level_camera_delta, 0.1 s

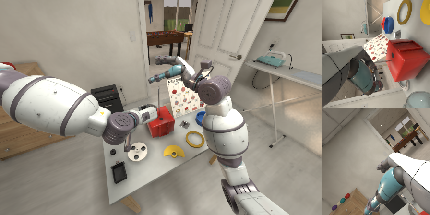R -24 182 459, -97 16 18, 15 -22 96, 119, tips 21 -14 152, 30 130 154, 6 130 155. L -89 414 431, -27 53 81, -93 7 -36, 20, tips 23 -30 153, 23 -86 155, 9 -55 79. Base. Head 0 41. Camera 1378, 0 66 75, 100 0 0

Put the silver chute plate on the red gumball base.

R500500500t500500500 L538507477505498507485t503474493i504527492m500501500 B500500500 E500500
